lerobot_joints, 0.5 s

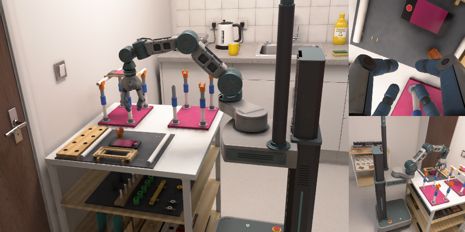R joints 48 -56 37 70 1 73 30, 636 -61 962, -1 0 -100, 92 -38 -1, 48, tips 0 -34 157, 33 0 157, 0 34 157, -33 0 157. Torso joints 575. Base. Camera -64 1465 1578, 28 -88 -38, -96 -29 -6
{"j1.pos": 48.2, "j2.pos": -56.1, "j3.pos": 37.4, "j4.pos": 69.7, "j5.pos": 0.7, "j6.pos": 73.4, "j7.pos": 29.6, "grip.pos": 30, "thumb_x.pos": 0.0, "thumb_y.pos": -33.6, "thumb_z.pos": 157.3, "index_x.pos": 33.4, "index_y.pos": 0.0, "index_z.pos": 157.3, "middle_x.pos": 0.0, "middle_y.pos": 33.5, "middle_z.pos": 157.5, "ring_x.pos": -33.4, "ring_y.pos": 0.0, "ring_z.pos": 157.3, "t1.pos": 575.2, "forward.pos": 0.0, "left.pos": 0.0, "turn_left.pos": 0.0}

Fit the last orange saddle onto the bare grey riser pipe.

{"j1.pos": 34.8, "j2.pos": -42.5, "j3.pos": 52.6, "j4.pos": 55.1, "j5.pos": 0.6, "j6.pos": 72.2, "j7.pos": 35.6, "grip.pos": 30, "thumb_x.pos": 0.0, "thumb_y.pos": -33.7, "thumb_z.pos": 157.3, "index_x.pos": 33.3, "index_y.pos": 0.0, "index_z.pos": 157.2, "middle_x.pos": 0.0, "middle_y.pos": 33.0, "middle_z.pos": 157.5, "ring_x.pos": -32.7, "ring_y.pos": 0.0, "ring_z.pos": 157.4, "t1.pos": 575.3, "forward.pos": 0.1, "left.pos": 0.0, "turn_left.pos": 0.0}
